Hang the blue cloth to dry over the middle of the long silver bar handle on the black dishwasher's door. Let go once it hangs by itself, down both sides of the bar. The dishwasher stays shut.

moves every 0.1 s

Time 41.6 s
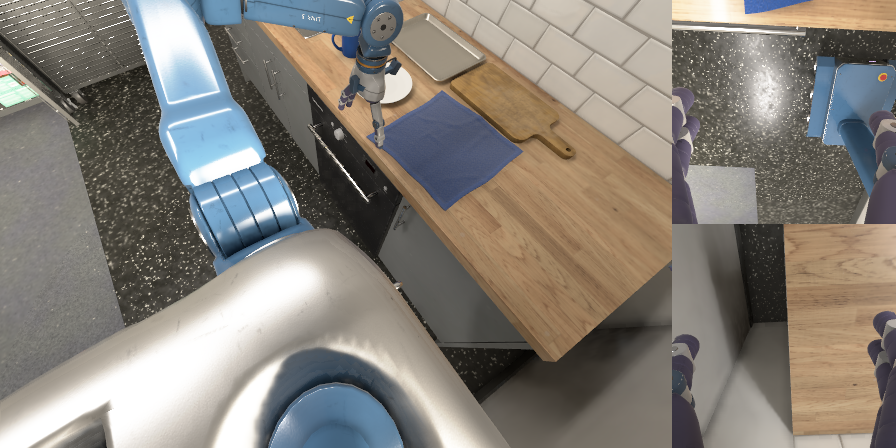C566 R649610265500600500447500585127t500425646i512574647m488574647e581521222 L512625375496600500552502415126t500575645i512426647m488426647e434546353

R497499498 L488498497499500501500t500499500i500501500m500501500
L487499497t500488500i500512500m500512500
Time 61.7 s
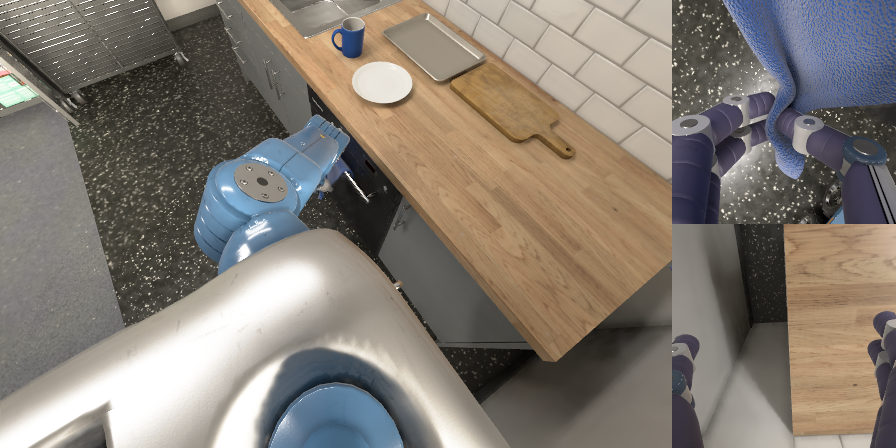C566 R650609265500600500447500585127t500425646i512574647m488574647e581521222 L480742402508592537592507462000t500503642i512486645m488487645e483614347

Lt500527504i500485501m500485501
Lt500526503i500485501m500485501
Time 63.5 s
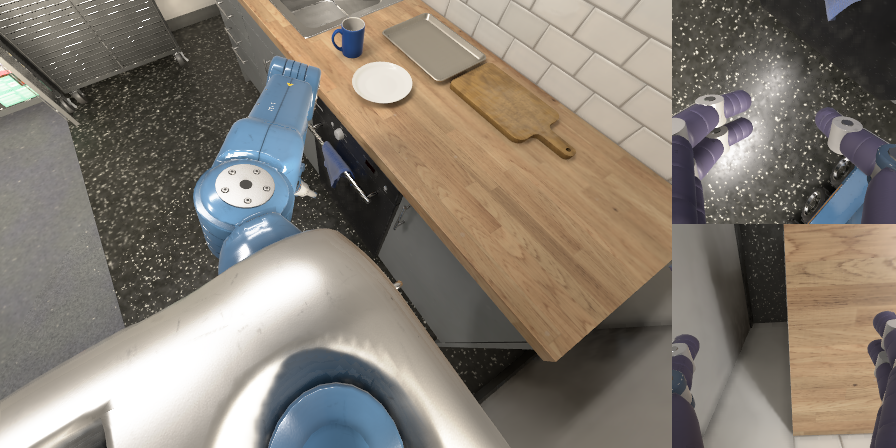C566 R650609265500600500447500585127t500425646i512574647m488574647e581521222 L462722385509592539592507462048t500533646i512468646m488468646e471589361

hold
L499499500
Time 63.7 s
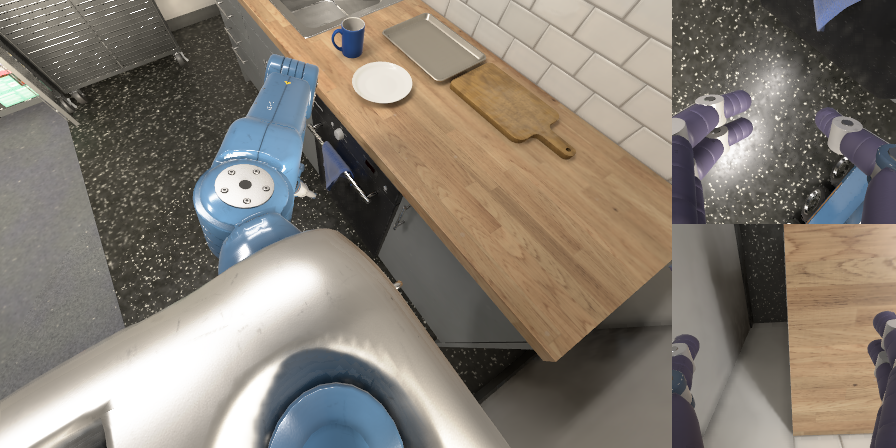C566 R650609265500600500447500585127t500425646i512574647m488574647e581521222 L461721385509592539592507462048t500533646i512468646m488468646e470589361

hold
hold
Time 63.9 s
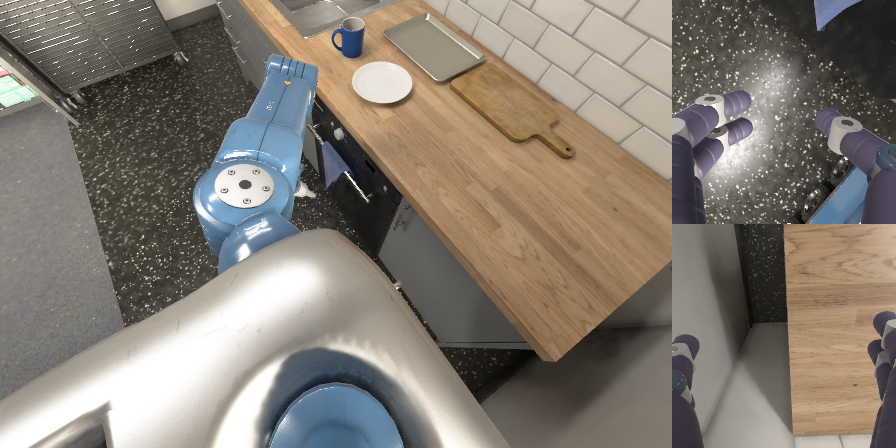C566 R650609265500600500447500585127t500425646i512574647m488574647e581521222 L461721385509592539592507462048t500533646i512468646m488468646e470589361

hold
hold
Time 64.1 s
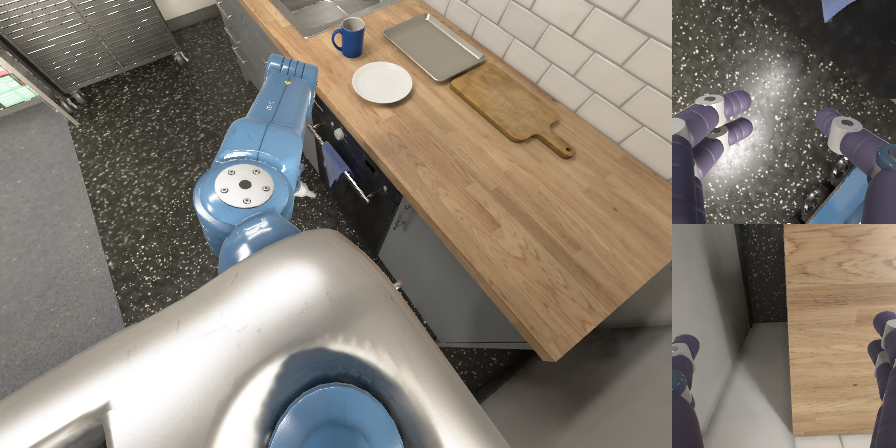C566 R650609265500600500447500585127t500425646i512574647m488574647e581521222 L461721385509592539592507462048t500533646i512468646m488468646e470589361

hold
hold
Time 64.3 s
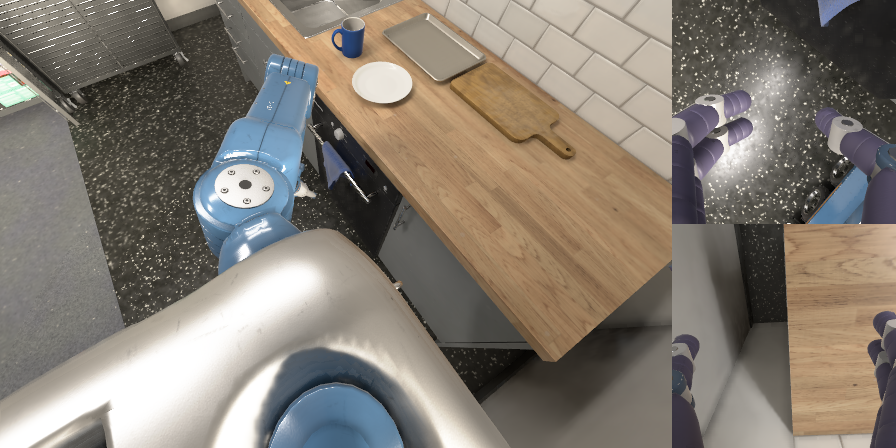C566 R650609265500600500447500585127t500425646i512574647m488574647e581521222 L461721385509592539592507462048t500533646i512468646m488468646e470589361

hold
hold
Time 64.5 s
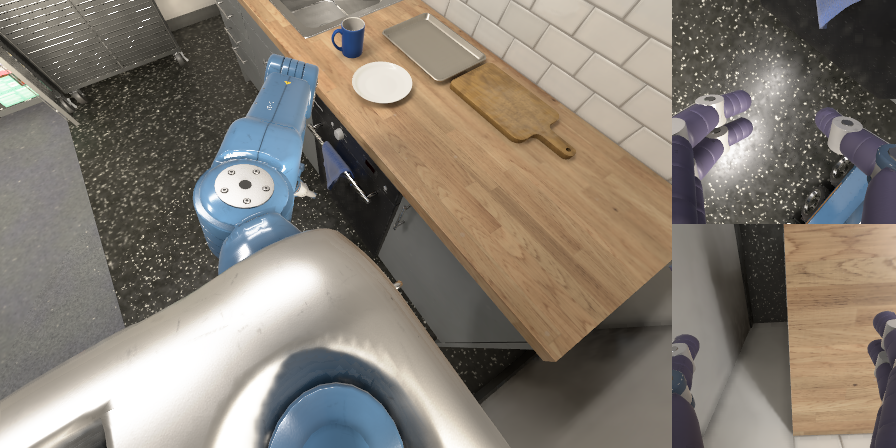C566 R650609265500600500447500585127t500425646i512574647m488574647e581521222 L461721385509592539592507462048t500533646i512468646m488468646e470589361

hold
hold
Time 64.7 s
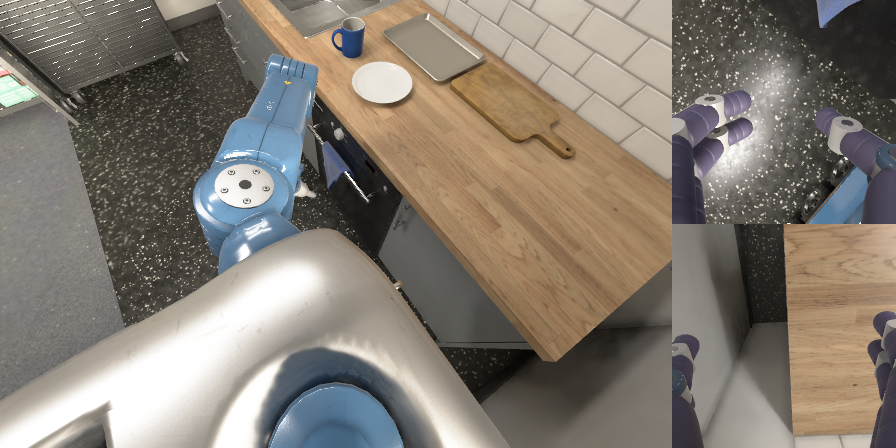C566 R650609265500600500447500585127t500425646i512574647m488574647e581521222 L461721385509592539592507462048t500533646i512468646m488468646e470589361

hold
hold
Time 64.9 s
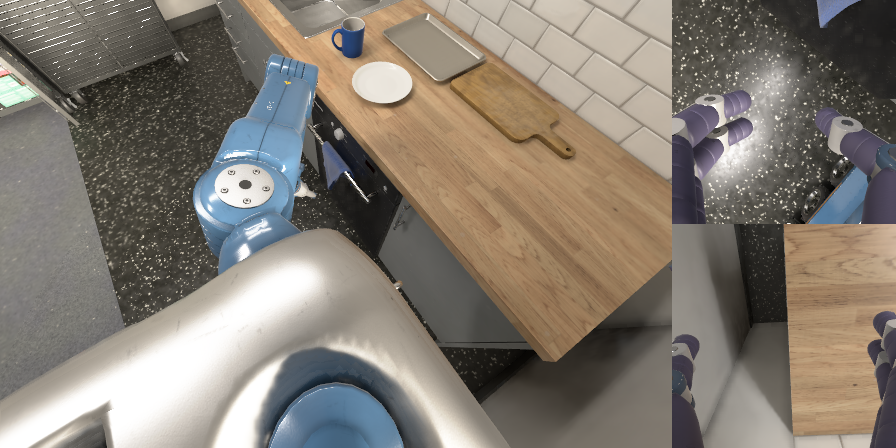C566 R650609265500600500447500585127t500425646i512574647m488574647e581521222 L461721385509592539592507462048t500533646i512468646m488468646e470589361

hold
hold
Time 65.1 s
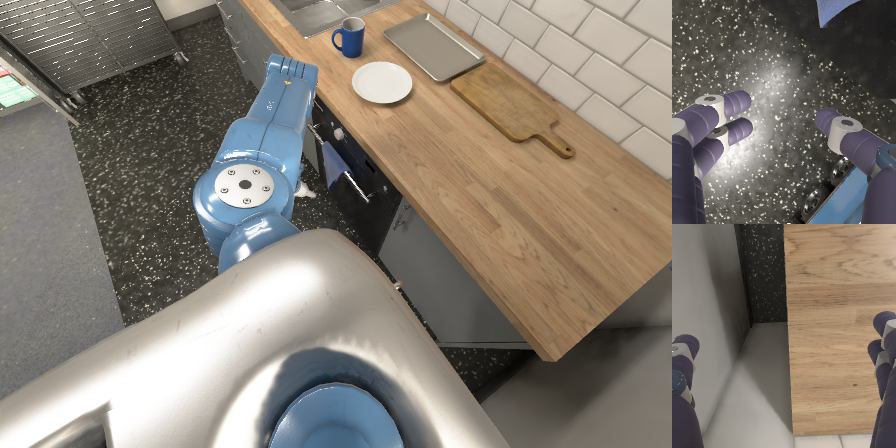C566 R650609265500600500447500585127t500425646i512574647m488574647e581521222 L461721385509592539592507462048t500533646i512468646m488468646e470589361

done
